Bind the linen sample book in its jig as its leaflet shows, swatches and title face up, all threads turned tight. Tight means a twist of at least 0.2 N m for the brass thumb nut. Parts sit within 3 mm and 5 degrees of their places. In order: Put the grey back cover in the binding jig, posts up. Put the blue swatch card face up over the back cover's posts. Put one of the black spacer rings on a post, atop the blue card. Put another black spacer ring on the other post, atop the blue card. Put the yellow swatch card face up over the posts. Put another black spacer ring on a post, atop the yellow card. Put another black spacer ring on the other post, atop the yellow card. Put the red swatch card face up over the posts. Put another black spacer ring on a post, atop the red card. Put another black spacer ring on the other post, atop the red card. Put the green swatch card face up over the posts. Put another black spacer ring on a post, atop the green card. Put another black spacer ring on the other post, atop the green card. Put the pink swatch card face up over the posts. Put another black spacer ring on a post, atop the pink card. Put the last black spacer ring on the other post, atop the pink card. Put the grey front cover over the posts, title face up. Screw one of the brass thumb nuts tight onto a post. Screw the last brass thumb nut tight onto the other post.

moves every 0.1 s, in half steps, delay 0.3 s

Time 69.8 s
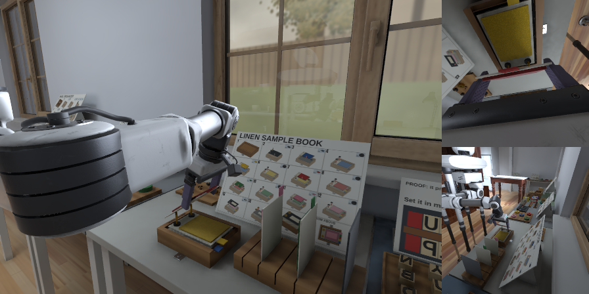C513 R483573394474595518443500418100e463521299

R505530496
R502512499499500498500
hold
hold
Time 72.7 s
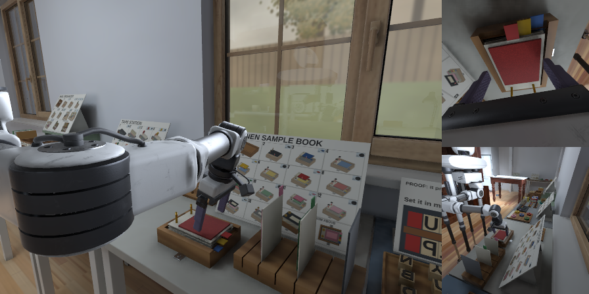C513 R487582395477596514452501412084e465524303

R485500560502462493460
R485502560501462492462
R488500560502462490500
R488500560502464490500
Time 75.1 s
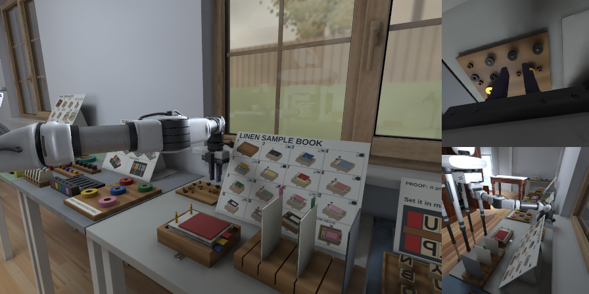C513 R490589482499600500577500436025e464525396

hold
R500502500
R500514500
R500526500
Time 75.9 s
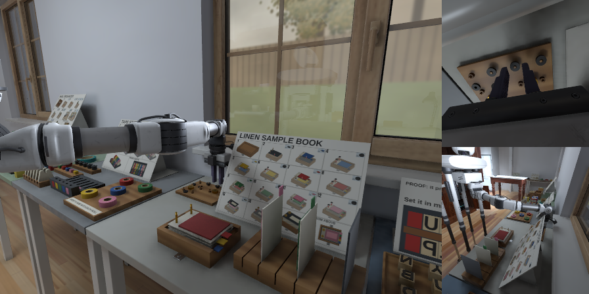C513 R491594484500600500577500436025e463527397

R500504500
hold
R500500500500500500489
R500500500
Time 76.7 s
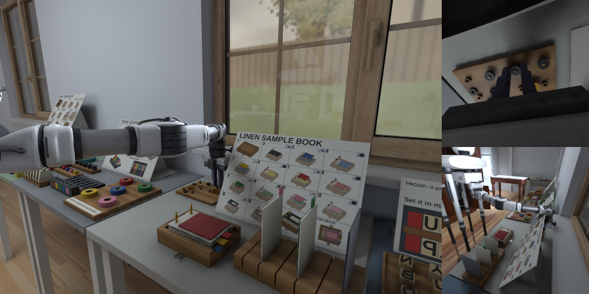C513 R491596484500600501577500436019e463529397

R500492500
R499480498
R496466493500502500500
R493458482500506500500
R483450459498514501500
R472442434498520501500
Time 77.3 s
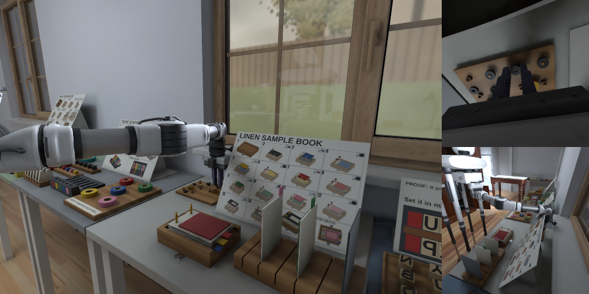C513 R491592483500600500577500436019e464527396

R467440418498524501500
R464438415500526500500
R465444414498530501500
R467452412498534501500
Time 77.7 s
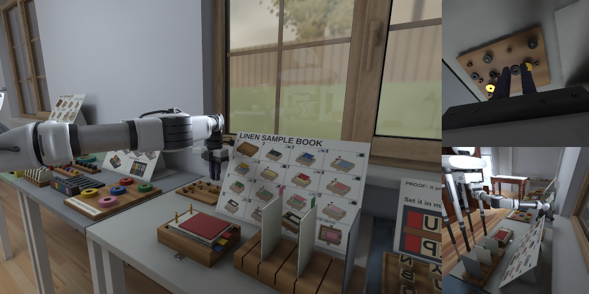C513 R487583474501600500570500428019e471520381

R476468420500536503500
R485486431500538503500
R492502441498538501500e507502444
R493508446498538501500
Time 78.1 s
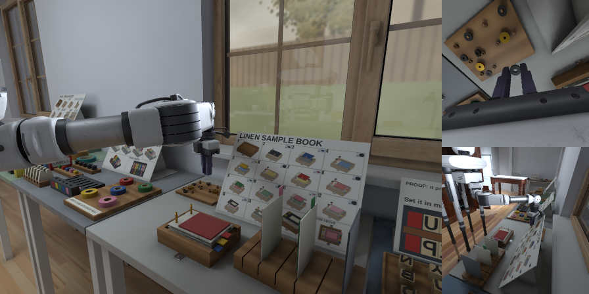C513 R480571454501600501549500413019e476513363

R496508446498538501500
R497506444498538501500
R496508446500538500500
R494510447500538500500
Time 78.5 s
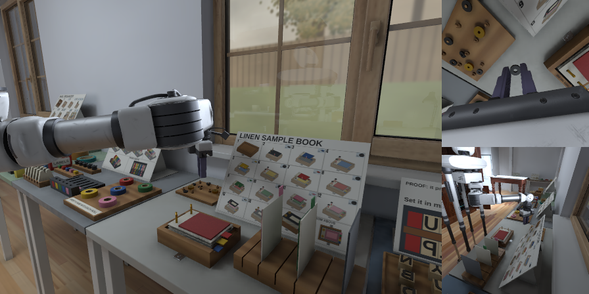C513 R479572442500600500524500403019e477514351

R497508447501538502500
R497508447500538503500
R496508446498538501500
R496508446498538501500
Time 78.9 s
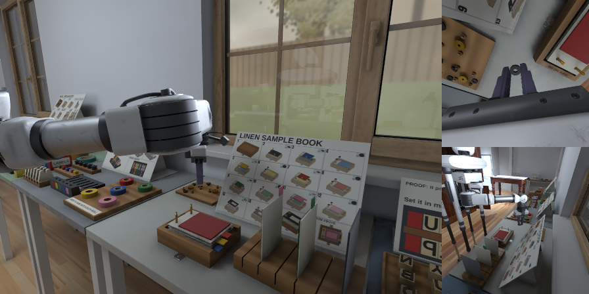C513 R478574433501600500500500400019e476513340

R496508446500538500500
R496508446500538500500
R495508449500538500500
R497508450498536501500
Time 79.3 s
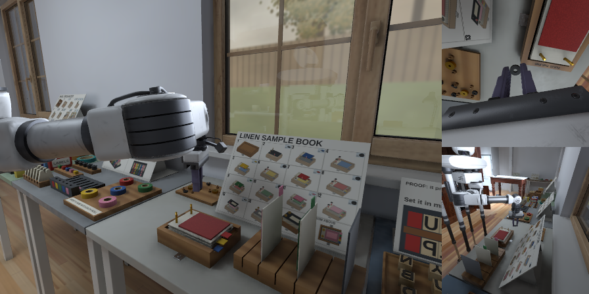C513 R477575420500600500470500405019e474513329

R497506460498528501500
R498504470500520500500
R497502484500512500500
hold
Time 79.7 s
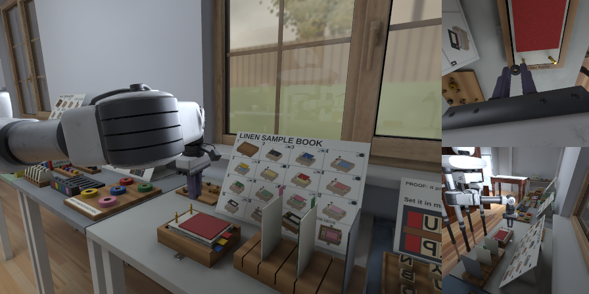C513 R476577411500600500449500414019e472512319

hold
hold
R494508508499498498500
R488516513497500497500
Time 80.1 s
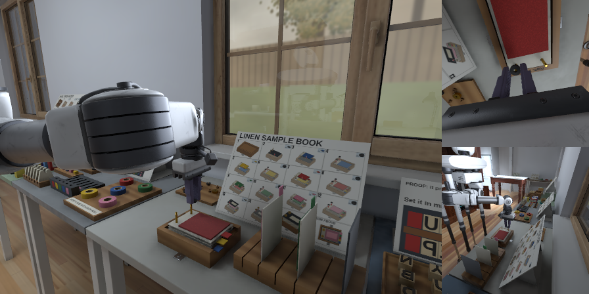C513 R476577408500600500443500418019e471512317

R488520510497500497500
R494518505
R498518501
R500522500
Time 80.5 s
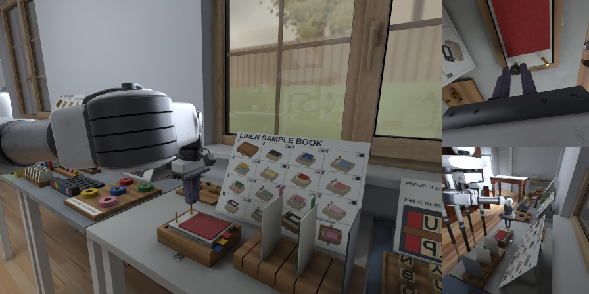C513 R474580410502600499443500418019e472512320

R502526499
R502530499
R502524499
R501516502500500500510
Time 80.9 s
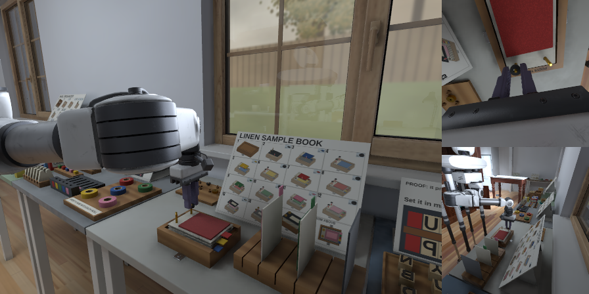C513 R474583410501600499443500418019e472514320

R502508499500500500506
R502506499
hold
hold
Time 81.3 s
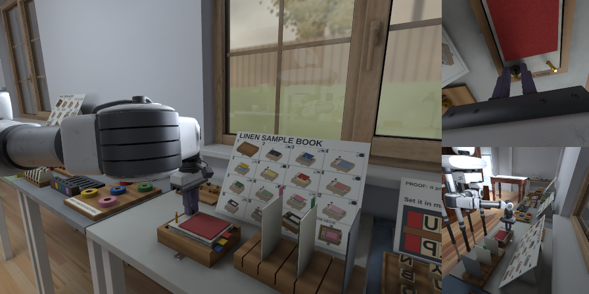C513 R474588410501600498443499418019e472516321

hold
hold
hold
hold
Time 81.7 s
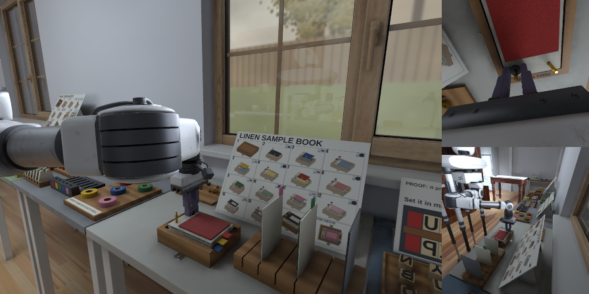C513 R474588410501600499443500418024e472516320

hold
R500474500
R497450503500498500500
R492444515500486500500
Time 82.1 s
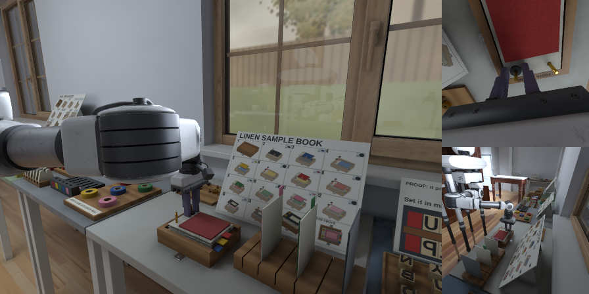C513 R474588410501600499443499418025e472516320

R487458527500472500500
R483472536500462500500
R481482540500460500500
R487490546500460500500
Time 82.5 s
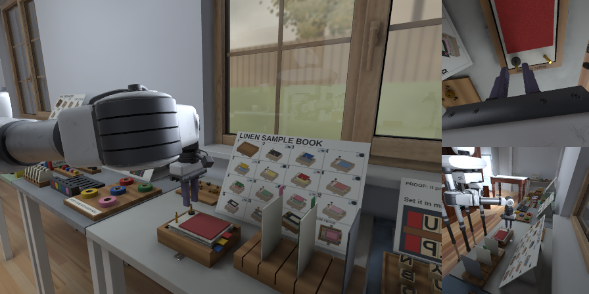C513 R472578413502600499454500411025e473512322

R494498555498460501500
R502508570498460501500
R508512580500460500500
R513516586503460500500
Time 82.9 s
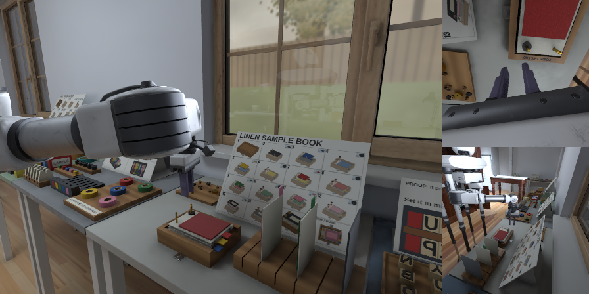C513 R470576424501600499482499402025e475511332

R516516586503460500500
R517518588500462500500
R516518589500462500500
R516518589502460499500
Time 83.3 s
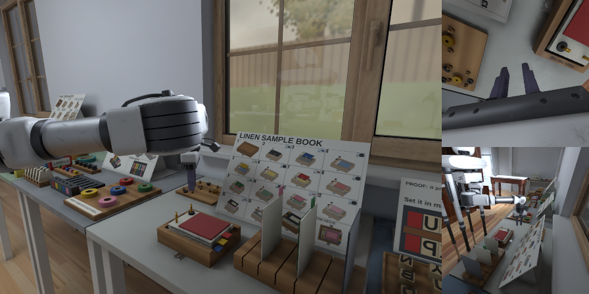C513 R472579439501600499507499400025e477515348

R516518589502460499500
R516518589502460499500
R516518589500460500500
R517518588501460502500
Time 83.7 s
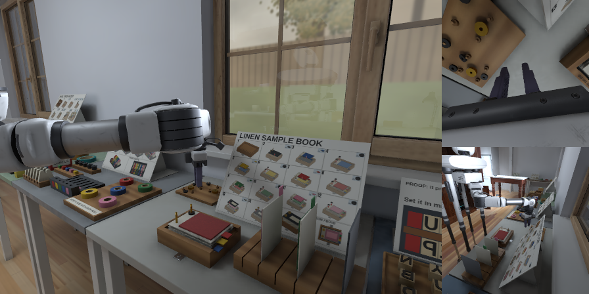C513 R476583460501600499538499407025e475518367

R517518588503460500500
R517516588502462499500
R516516584502464499500
R512514569502470499500
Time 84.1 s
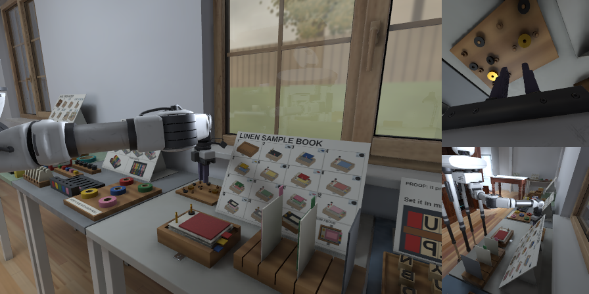C513 R479587478500600500563500422025e469522385

R510510549502478499500
R507504526502488499500
hold
hold
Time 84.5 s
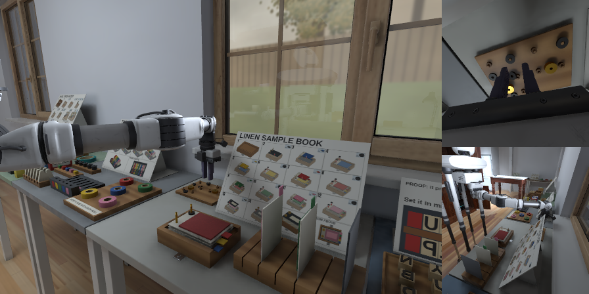C513 R481589490500600499576500435025e460525402

R500500500
R498502501
R500514503
R500526503
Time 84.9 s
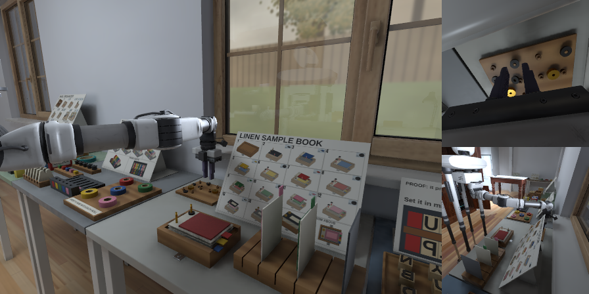C513 R481589491500600500577500436025e459525403

R500528500
R500522500
R502516499
R500512500
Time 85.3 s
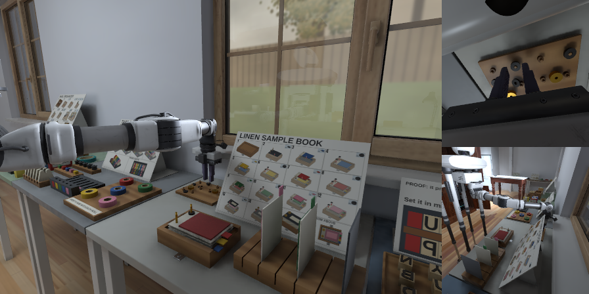C513 R481594491500600500577500436025e458527404

hold
hold
R500500500500500500490
hold
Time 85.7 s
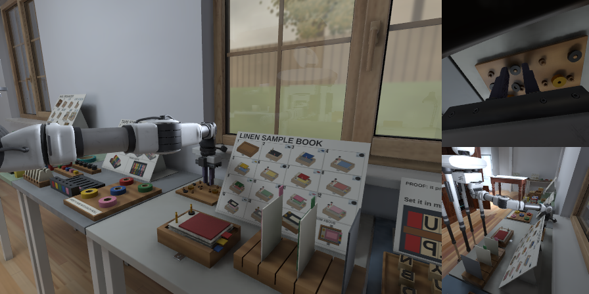C513 R481596491500600500577500436025e458528404

hold
hold
hold
hold
R500500500500500500495
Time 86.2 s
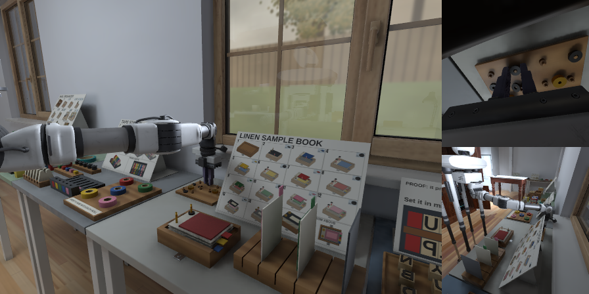C513 R481596491500600500577500436019e458528404

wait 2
R500490500
R502480499
R499470490500504500500
R496466477500510500500
R492470454500520500500
R491480431500530500500
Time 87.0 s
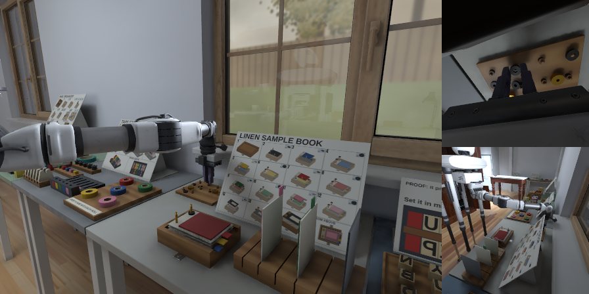C513 R481593491500600500576500435019e459527403

R489486417500536503500
R487484414500538503500
R485484412498540501500e537494411
R485486412498540501500e529492411
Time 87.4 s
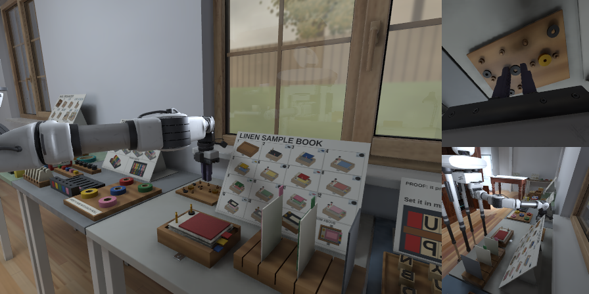C513 R480588478501600500563500422019e468523388

R487486411498540501500e524488411
R487486411498538501500
R487482414498538501500
R485486412500540503500
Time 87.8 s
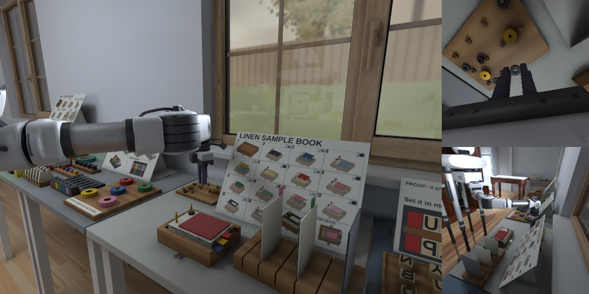C513 R477585460501600500538500408019e475521369

R487486414500540503500
R488486413498538501500
R488488413498538501500
R488490413498540501500
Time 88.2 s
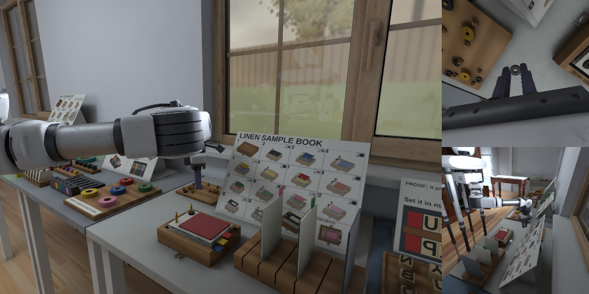C513 R474582442500600501511501401019e477517351

R487490414498540501500
R487490414498538501500
R487492414500538500500
R487494414500538500500
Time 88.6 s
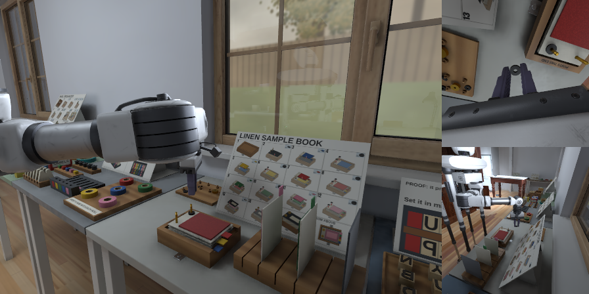C513 R471579422500600500480500402019e475514333

R488496415498538501500e472496418
R489496420498536501500e469498421
R489498435498528501500
R494500453500520500500
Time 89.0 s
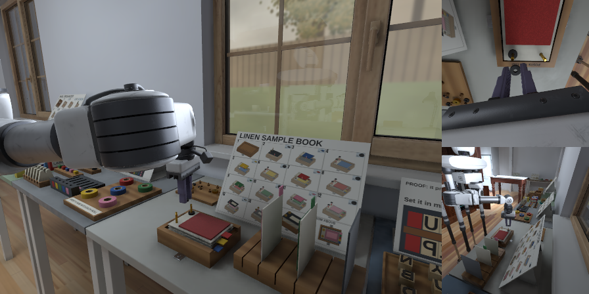C513 R469578407500600500457500410019e470512315

R496500474500512500500
hold
hold
hold
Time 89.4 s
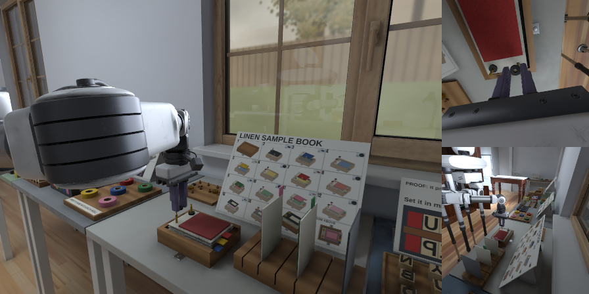C513 R467577396500600500443500418019e465512305

R492508507
R486516512
R488518508
R494516502
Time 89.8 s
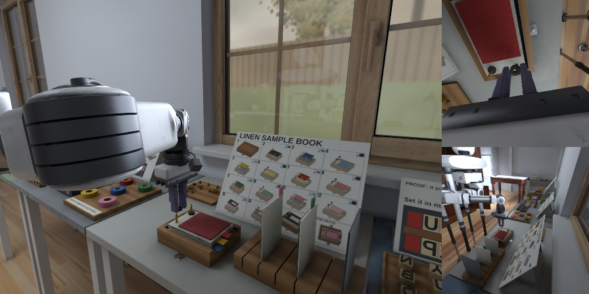C513 R467578396500600500443500418019e465512305

R498516501
R501522502
R500528500
R502532499499500498500
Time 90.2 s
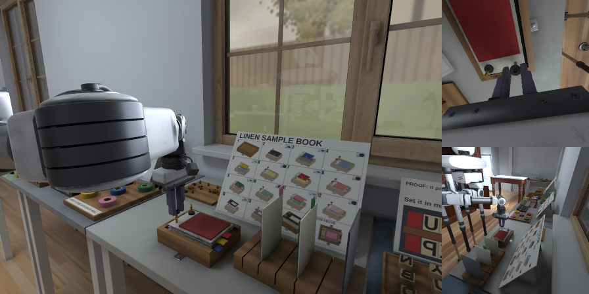C513 R465581398500600500443500418019e466514307

R500524500
R500514500500500500510
R500508500500500500506
hold
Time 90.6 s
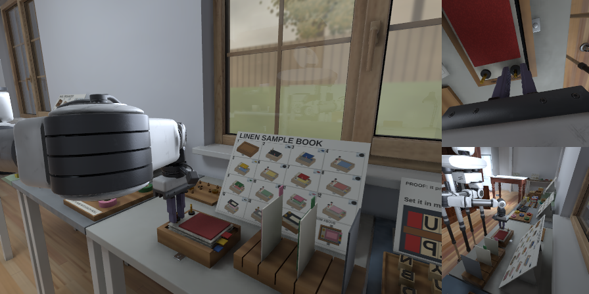C513 R465587398501600499443500418019e467516308

hold
hold
hold
hold
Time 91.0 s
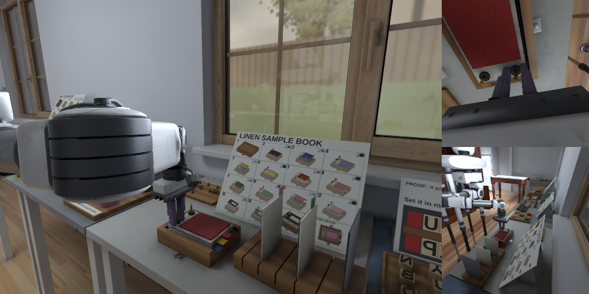C513 R465588398501600499443500418027e467516308

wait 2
R502474499
R507448496500500500540
R534432484497500497540
R563434469496502495540
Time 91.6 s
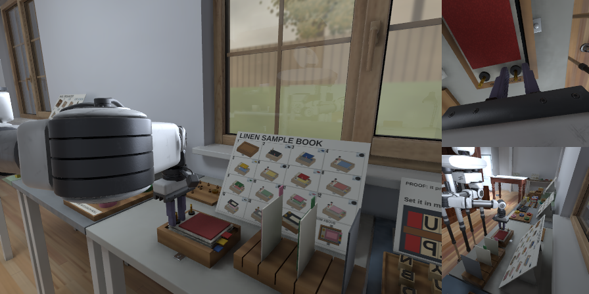C513 R465586398500600499443500418025e467516307

R585438458495502494540
R593444455496502493540
R596446452495502491540
R597448454493502492540
